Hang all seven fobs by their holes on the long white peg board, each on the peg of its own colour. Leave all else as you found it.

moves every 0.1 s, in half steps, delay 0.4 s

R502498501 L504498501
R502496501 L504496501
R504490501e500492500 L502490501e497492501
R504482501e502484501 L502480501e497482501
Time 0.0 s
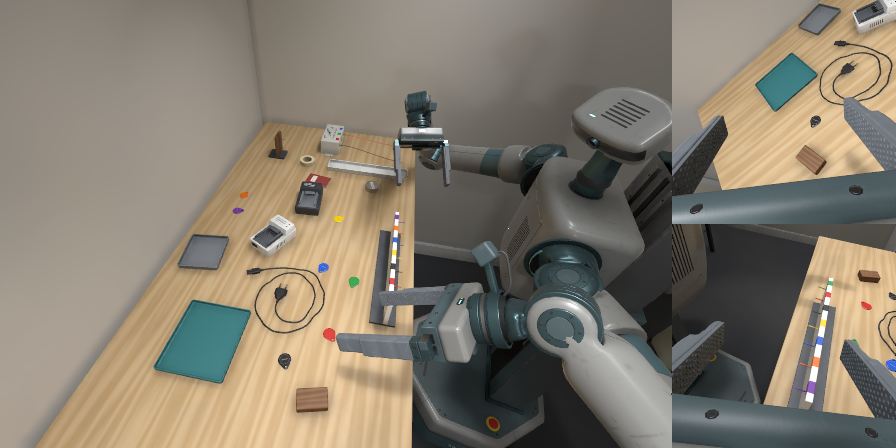C545 R571645442501551414400502500128e608677535 L517620320424557530556534576128e617611237

R504472501e502474501 L502470501e498472499
R502464501e501466498 L504462501e498464499
R502456501e501458498 L504454501e496456499
R502446501e498448499 L504446501e496450501
R504438501e496442501 L504436501e491448501
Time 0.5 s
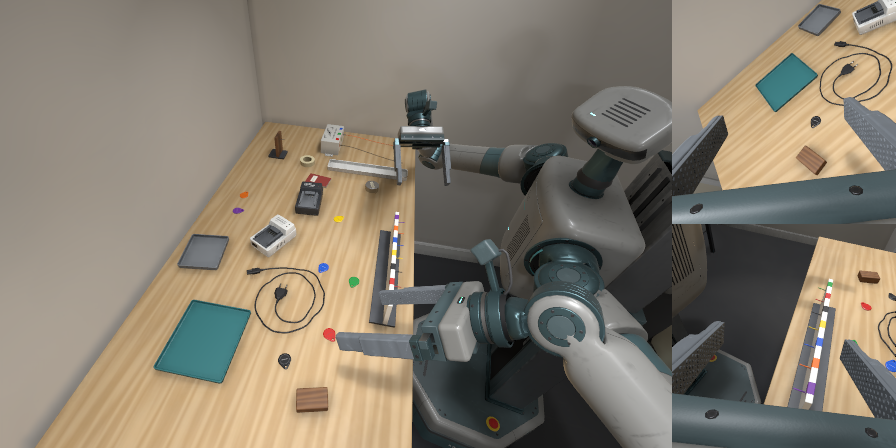C545 R571644442502551414400503500128e607676535 L517619320424557531556534576128e617609237

R504438501e496442501 L502438501e491448501
R502440501e498444499 L502440501e494448500
R502442501e498446499 L502444501e496446501
R502444501e500448500 L504444501e497446501
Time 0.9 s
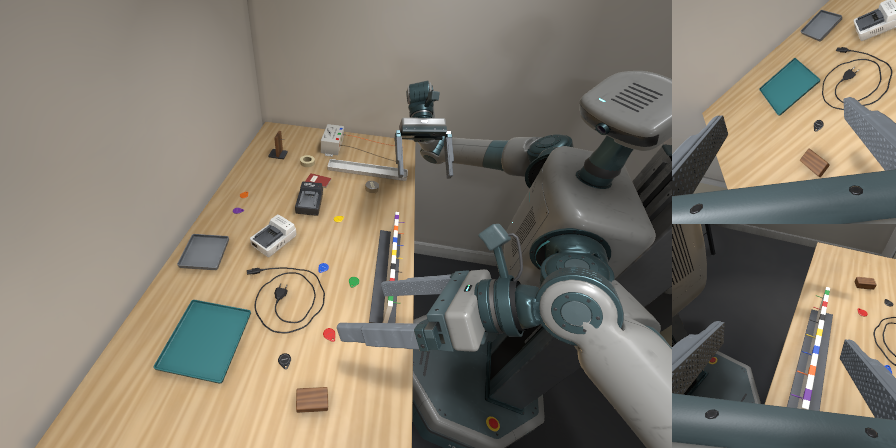C545 R571636442502551414400503500128e607668535 L517611320424557531556534576128e617602237

R504446501e500448500 L504444501e497448501
R504450501e500452500 L504448501e497450501
R504452501e500454500 L504450501e496454501
R502454501e501456498 L504452501e496454501
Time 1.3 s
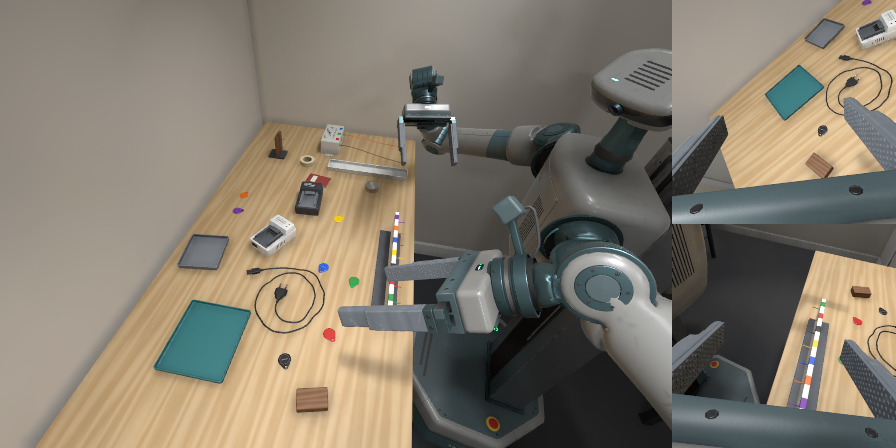C545 R571625442502551414400503500128e607658535 L517600320424557531556534576128e617593237

R502452501e503454499 L502450501e498452499
R502448501e501450498 L502448501e498448499
R504444501e500448500 L504444501e497446501
R504446501e500448500 L504446501e496448501
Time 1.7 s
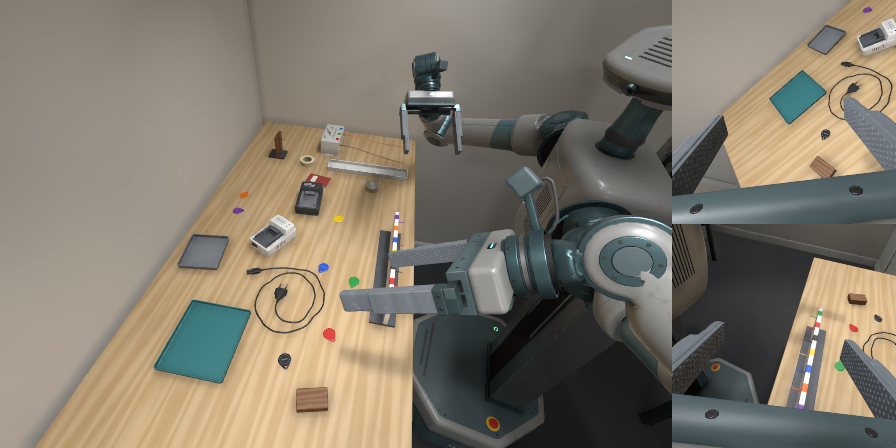C545 R571616442502551414400503500128e607649535 L517591320424557530556534576128e617584237

R504446501e500448500 L504446501e496448501
R504448501e500450500 L504448501e498448499
R504450501e500452500 L504448501e498450499
R504452501e500454500 L504450501e498452499
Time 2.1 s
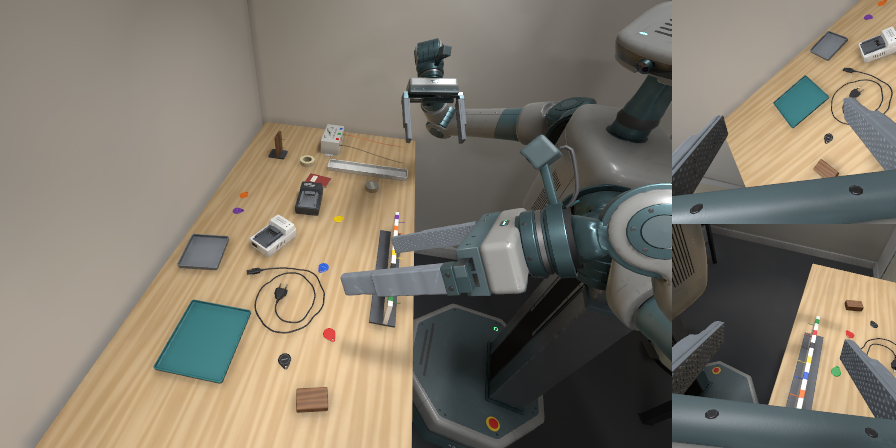C545 R570608441502551414400503500128e607640535 L517583320424557531556534576128e617575237

R502454501e501456498 L502452501e496454501
R502450501e501452498 L502450501e496452501
R502446501e500448500 L504444501e496448501
R504444501e500448500 L504444501e496448501
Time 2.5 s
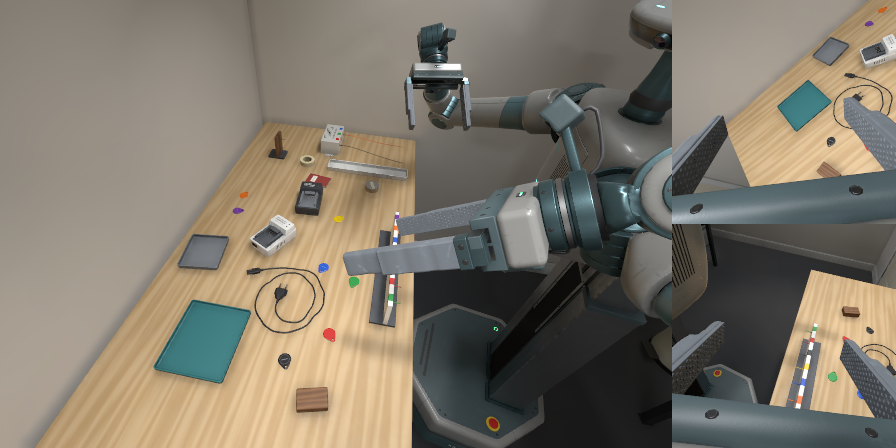C545 R571599442502551414400503500128e607631535 L517574320424557530556534576128e617566237

R504448501e500450500 L504446501e497448501
R504450501e500454500 L504450501e497452501
R504454501e500456500 L504452501e498454499
R504452501e500456500 L504452501e496456501
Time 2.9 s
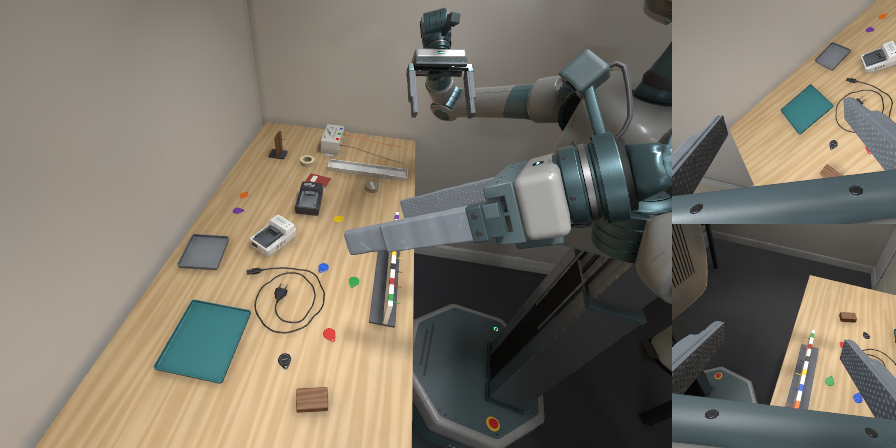C545 R570591441502551414400503500128e607622535 L517566320424557531556534576128e617557237

R504454501e501456498 L504452501e496454501
R504452501e501454498 L504450501e496452499
R502452501e503452499 L504450501e498450499
R502454501e504454499 L504454501e500448500
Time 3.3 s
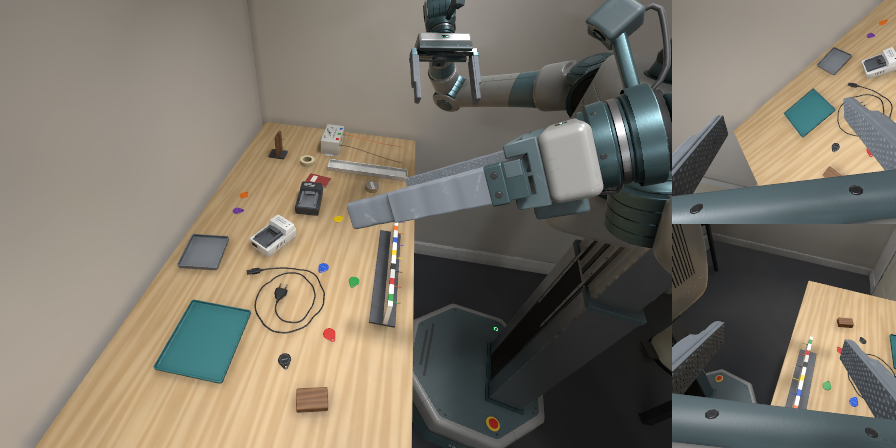C545 R571581441502551414400503500128e607614535 L517556320424557531556534576128e617548237

R504460501e506460500 L504460501e503452499
R504470501e504470499 L504470501e500464500
R504480501e503482499 L504478501e498478499
hold
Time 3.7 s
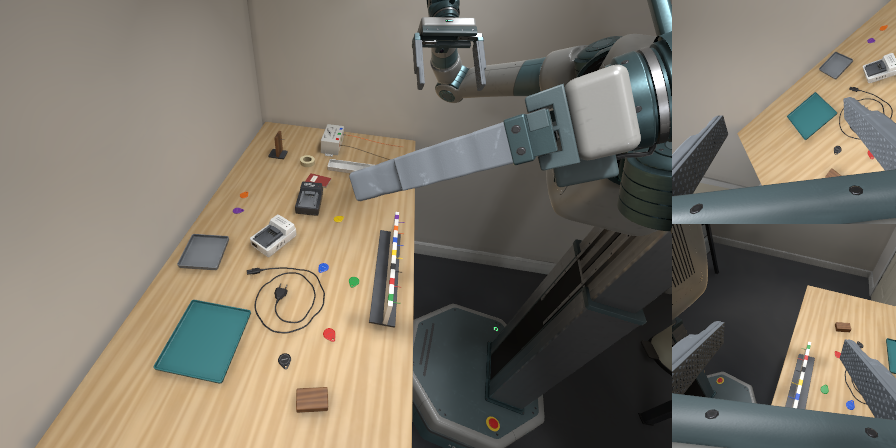C545 R571572441502551414400503500128e607605535 L517547320424557531556534576128e617540237

hold
hold
hold
E497502
